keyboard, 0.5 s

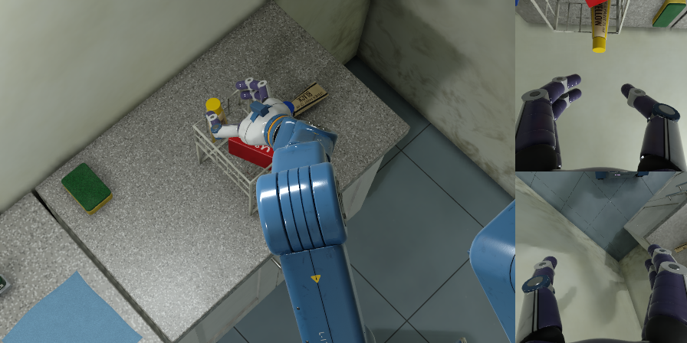R 620 1225 632, 0 100 0, -100 0 3, 126, tips 0 -75 146, 12 74 147, -12 74 147. L -27 1272 616, -56 58 60, -74 -1 -67, 58, tips 0 38 145, 12 -36 147, -12 -37 146. Camera 1612, 2 93 36, 100 -2 0

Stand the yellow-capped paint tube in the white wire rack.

esc
